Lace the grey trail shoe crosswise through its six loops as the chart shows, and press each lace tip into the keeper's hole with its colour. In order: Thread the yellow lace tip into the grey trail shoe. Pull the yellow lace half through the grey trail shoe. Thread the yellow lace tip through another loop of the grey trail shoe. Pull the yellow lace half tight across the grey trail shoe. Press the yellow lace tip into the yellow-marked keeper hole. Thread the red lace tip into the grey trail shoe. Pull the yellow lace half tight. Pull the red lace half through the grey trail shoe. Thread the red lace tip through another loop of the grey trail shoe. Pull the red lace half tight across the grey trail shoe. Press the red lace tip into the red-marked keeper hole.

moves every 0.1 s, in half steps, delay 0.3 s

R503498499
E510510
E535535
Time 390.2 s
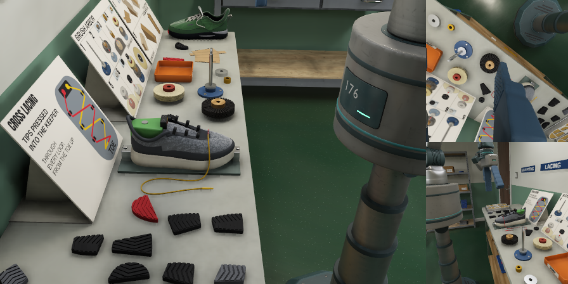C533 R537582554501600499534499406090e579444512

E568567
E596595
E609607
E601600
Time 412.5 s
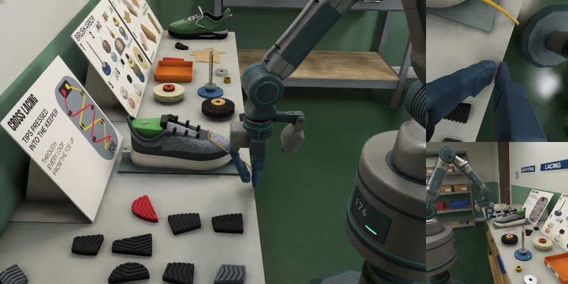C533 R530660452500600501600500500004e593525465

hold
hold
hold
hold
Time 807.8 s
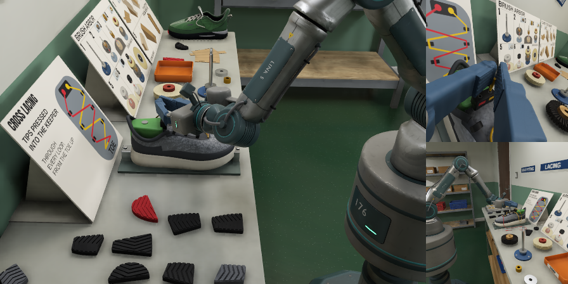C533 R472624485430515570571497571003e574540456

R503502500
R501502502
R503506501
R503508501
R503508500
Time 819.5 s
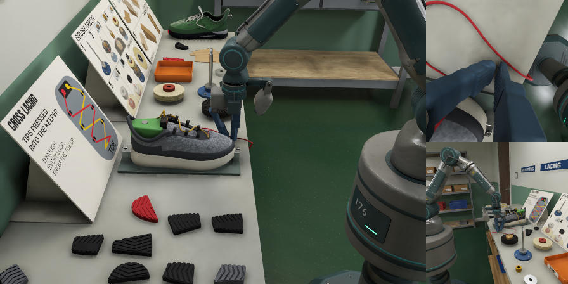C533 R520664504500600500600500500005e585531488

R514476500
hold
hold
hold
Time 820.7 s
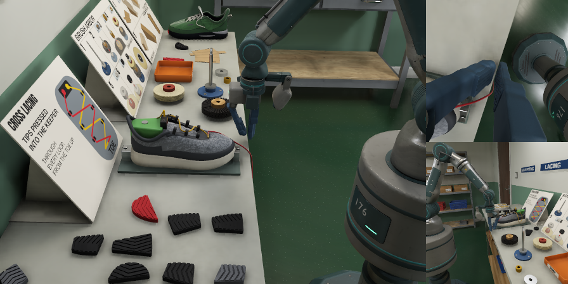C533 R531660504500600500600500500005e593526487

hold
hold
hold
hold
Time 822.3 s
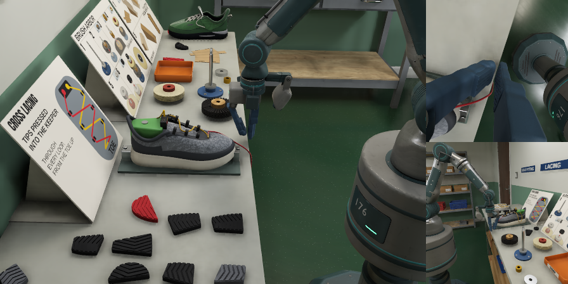C533 R531660505500600500600500500005e593526487

R525500467538492509500
R526500467538492510500
R524500467537492512500
R524502466539492513500
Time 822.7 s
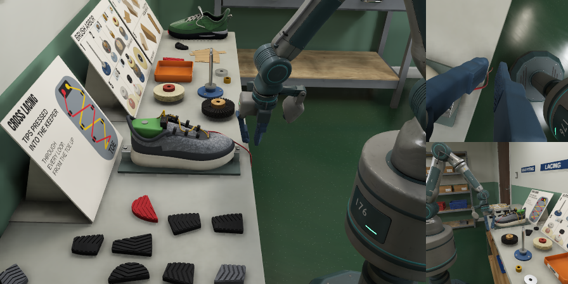C533 R535661499492597525600506507015e598523478

R533508456551490514500
R536516449565486517500
R524538458563486518500
R509562475551488515500
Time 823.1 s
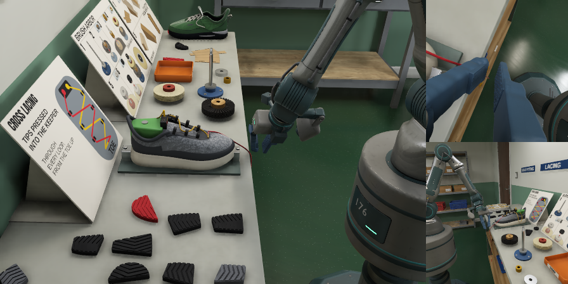C533 R541661492482585550598511516015e597523467

R501584494543490513500
R496594500539492512500
R496598502539492512500
R494600502539492511500
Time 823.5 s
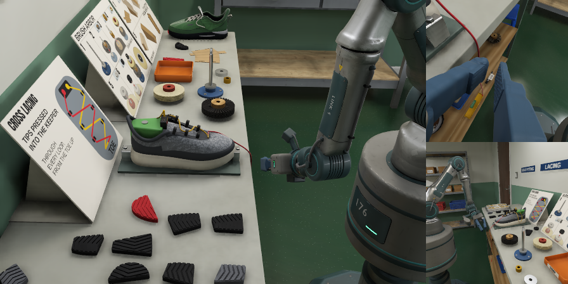C533 R545669483467553578594513531015e579541440

R494602502539490512500
R494602500538490510500
R494602499539490510500
R494602500538490510500
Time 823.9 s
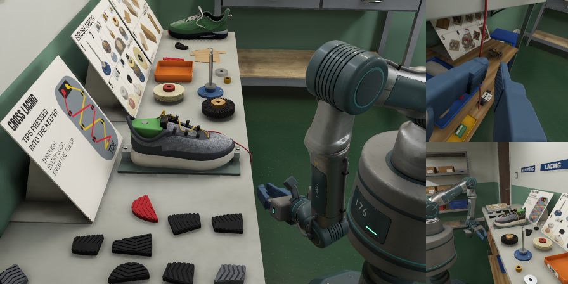C533 R543690483458524588591511540015e561581420

R493602499539490512500
R493596498538490510500
R497562500525494507500
hold
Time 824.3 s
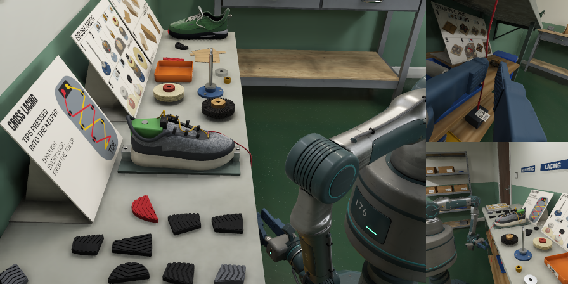C533 R542713482451494587587505549015e557624415

hold
hold
hold
hold
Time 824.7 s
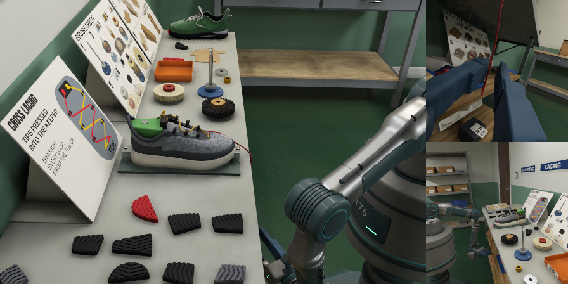C533 R541726482449475582585500553015e561650420

R501500503
hold
hold
hold
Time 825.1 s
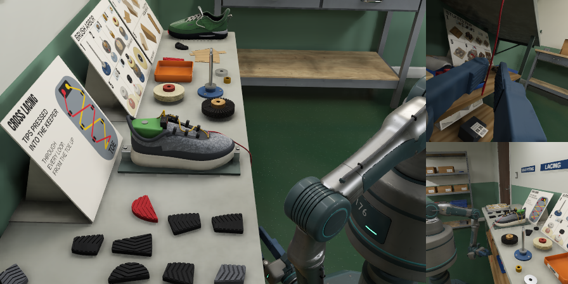C533 R541726482449476582585500553015e561649419

R489510512
R480524523
R478530526
R477528523
R477518523
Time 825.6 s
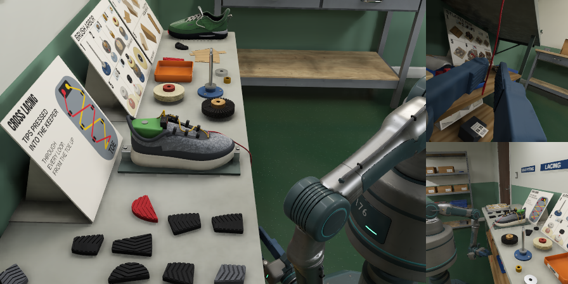C533 R540727482448476582585500553015e560650421

R482506524
R483496522
R484492521
R491494513
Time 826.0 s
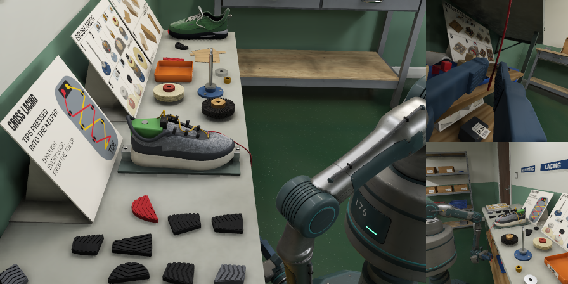C533 R535733488449475582585500553015e558656429

hold
hold
hold
hold
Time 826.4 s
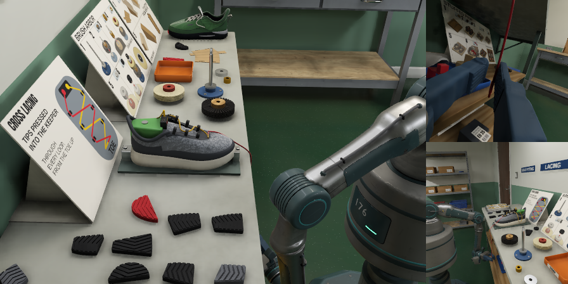C533 R531733492449476582585500553015e555655434

hold
hold
hold
hold
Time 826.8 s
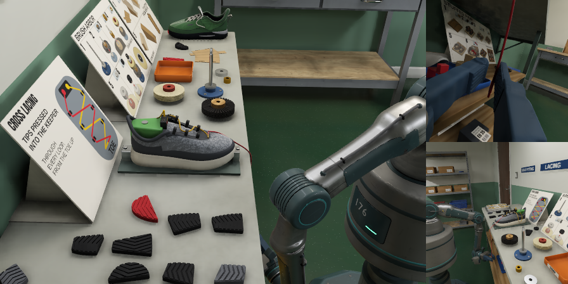C533 R531733492449476582585500553015e555655434

hold
hold
hold
R499498502
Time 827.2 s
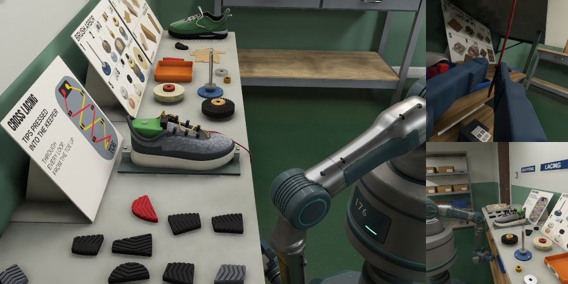C533 R531733492449476582585500553015e555655434

hold
hold
hold
hold
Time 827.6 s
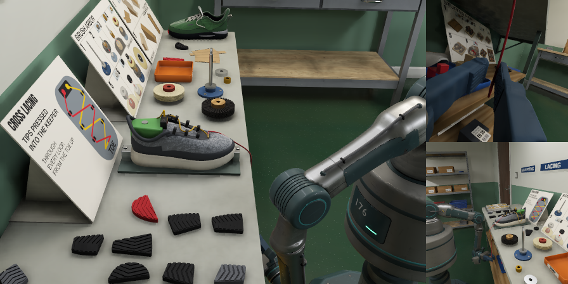C533 R531733492449476582585500553015e555655434

hold
hold
R502498501500500500491
hold
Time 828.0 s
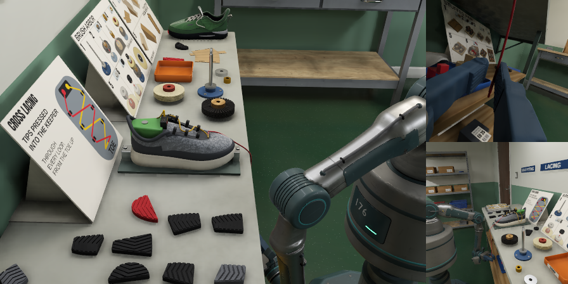C533 R531733492449476582585500553015e555655434

hold
hold
hold
hold
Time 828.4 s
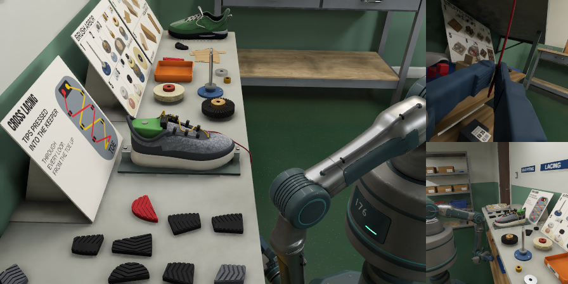C533 R531733492449476582585500553005e555655434

R530472494
R558444488
R549420491496504502500
R526406500492510502500
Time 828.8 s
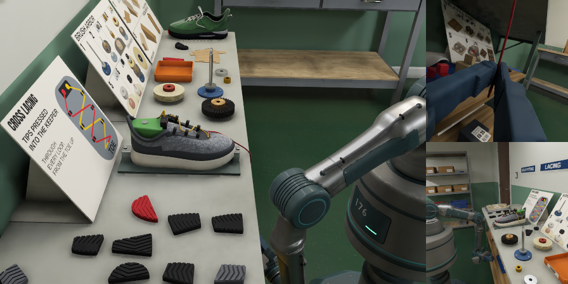C533 R531733492449476582585500553003e555655434

R511396505490512503500
R507392508492512504500
R504390508491512505500
R503390508490512505500
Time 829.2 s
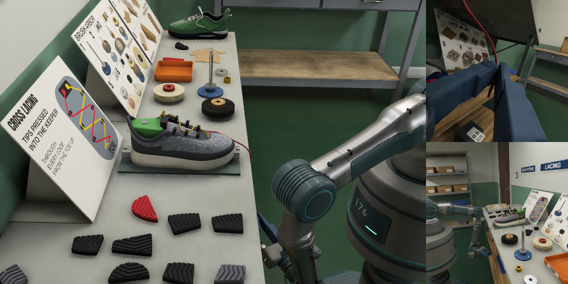C533 R540718491450479584586502551003e553640426

R504390507490514504500
R505392506491514504500
R503392505490512504500
R503392507493512503500
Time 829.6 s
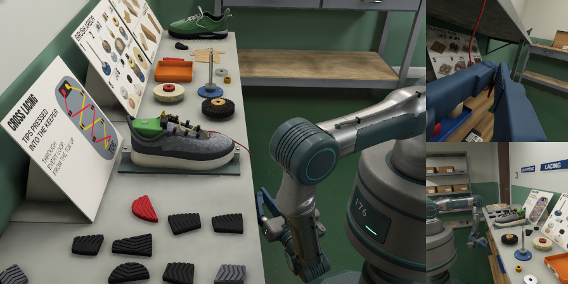C533 R541695492457484589589507544003e551613425

R505392507491512503500
R504392507490512503500
R502394514486516504500
R498398522480524506500
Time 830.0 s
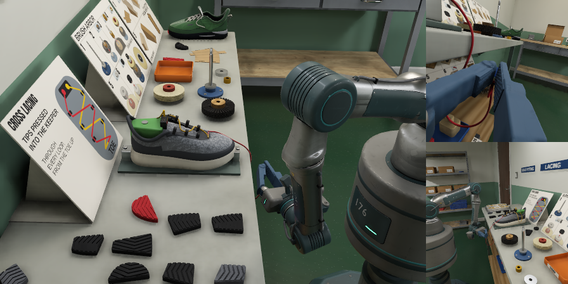C533 R541672493466491593593512535003e554584428

R494404531468536510500
R492408542456548513500
R490412547451554514500
R488414546449554514500
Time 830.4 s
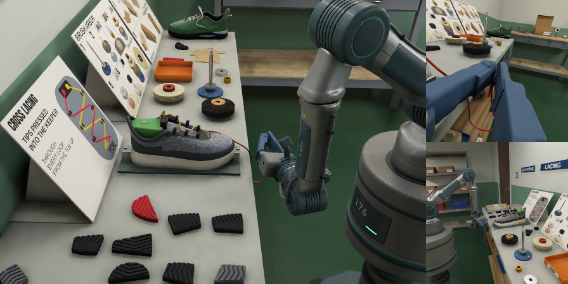C533 R542650496478501598596518521003e566555438

R481416541450554512500
R472420540451554512500
R455430538453552514500
R440438535454548513500
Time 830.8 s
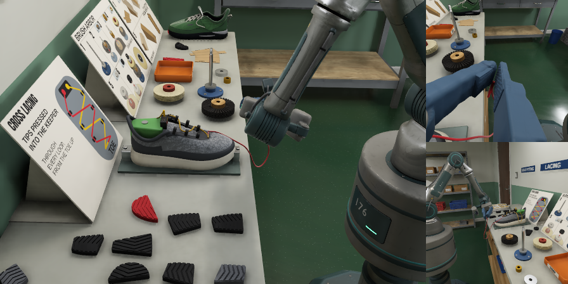C533 R539632505514536592593526476003e584531460

R431444534456548510500
R428448531456548511500
R431452527455548512500
R438460519456548512500
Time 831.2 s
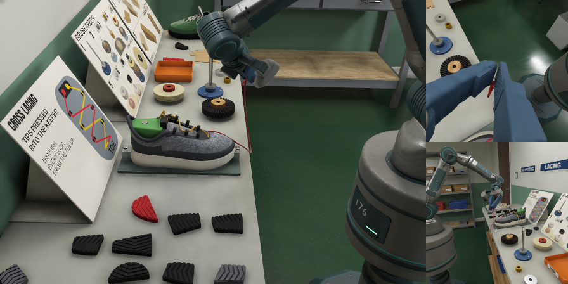C533 R532618512538565566576519438003e588528474

R458494496459546511500
R479530471461542509500
R499560445464538507500
R512576429467536508500
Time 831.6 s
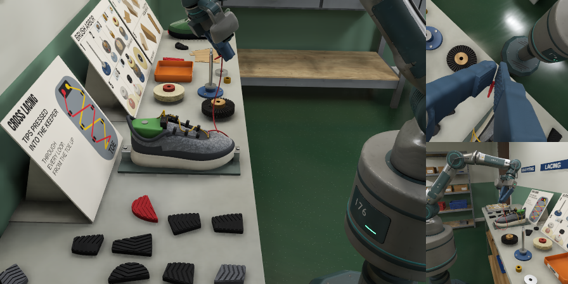C533 R514606519548586518544494410003e575538488

R519576418477526505500
R520566414489514503500
R518556412
R516548417
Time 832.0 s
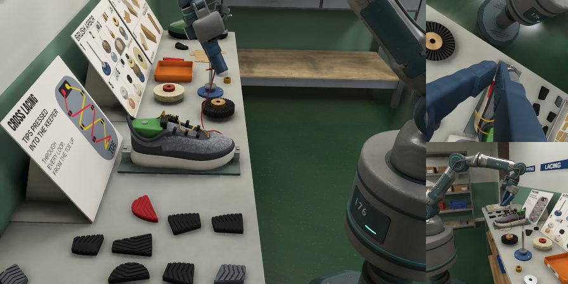C533 R511617509542589480518470406003e574541495

R505542425
R493540432
R485538438
R481536445
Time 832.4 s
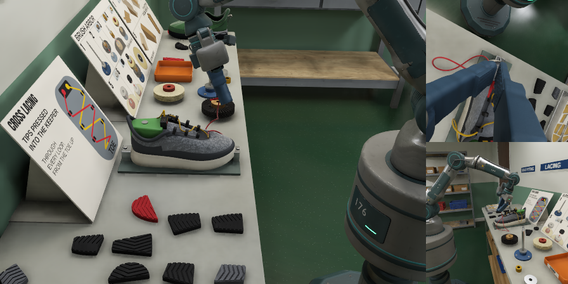C533 R515629491540588473513466407003e576538489

R484532459
R488528474
R495514488
R501502496
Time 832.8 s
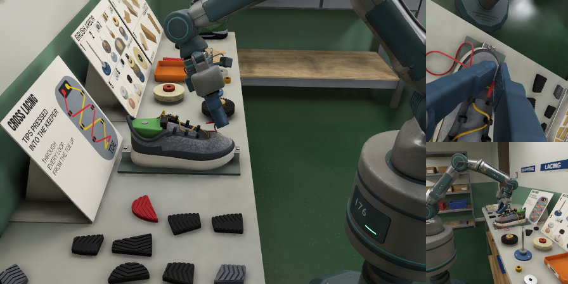C533 R511638478540588474513466407003e571541484

hold
hold
R502498499
hold
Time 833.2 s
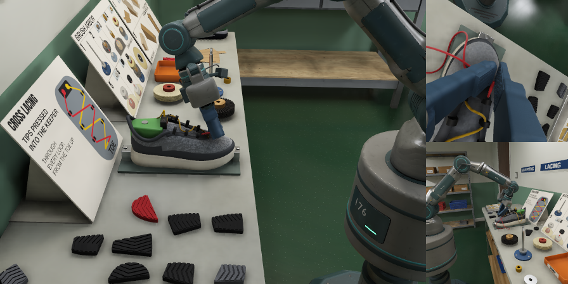C533 R509642475540588473513466407003e569543482

R503498497
hold
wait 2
R504498499
R502498499499498502500
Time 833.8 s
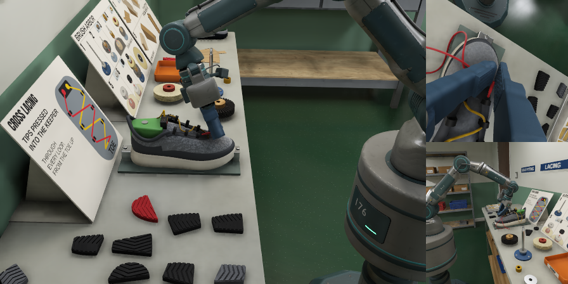C533 R510642475540588473513466407003e569543482

R496500499498496508500
R494502498497496510500
R494502498498496508500
R492502498498496506500
R493500496499498504500
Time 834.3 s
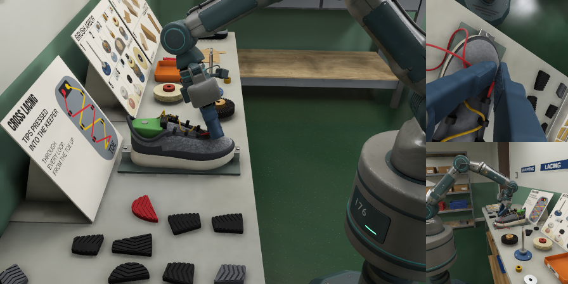C533 R509642474538589473515466407003e570543482

R495498496502498501500
R496498499505496497500
R496498499506496494500
R498496499506494487500
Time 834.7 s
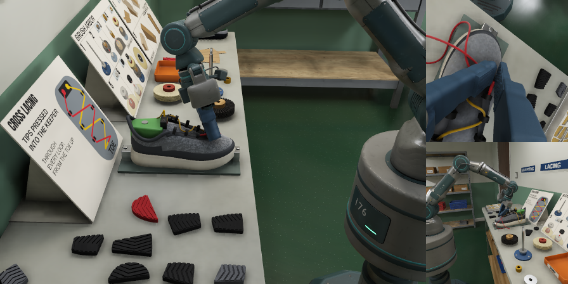C533 R507643474535590473519465408003e570543482

R500496500504494487500
R503498499503498492500
hold
hold
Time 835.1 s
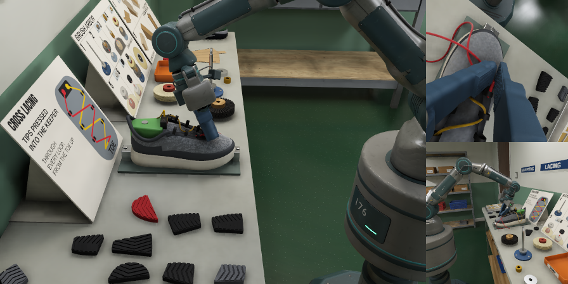C533 R506643474542588478520468408003e566546481

hold
hold
hold
hold
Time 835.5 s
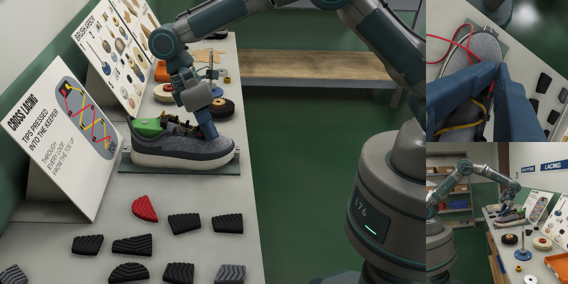C533 R506643474543588479520468407003e565547481

hold
R501494498505498491500
R501492498513498481500
R499494497516498478500
R500494500515496480500
R500494500513496481500
R501494498510496482500
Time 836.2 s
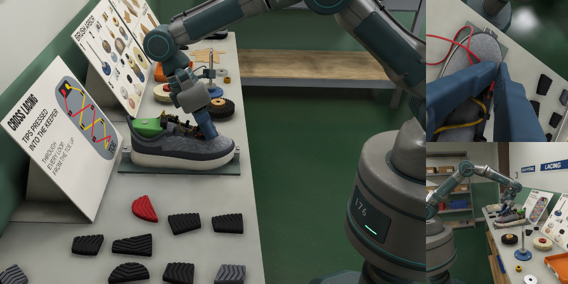C533 R506642474549585483519471406003e562551479

R501496498506496489500
R503498499
R503498499501500498500
R503498499
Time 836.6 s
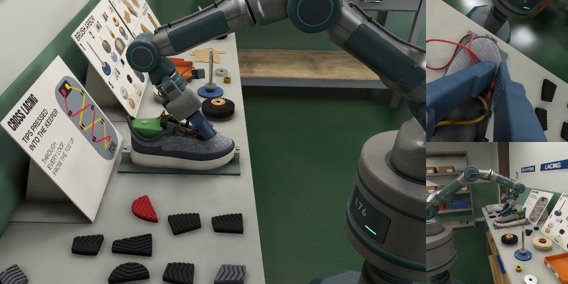C533 R505642474561579493517477404003e555559477

hold
hold
R503498499499500502505
hold
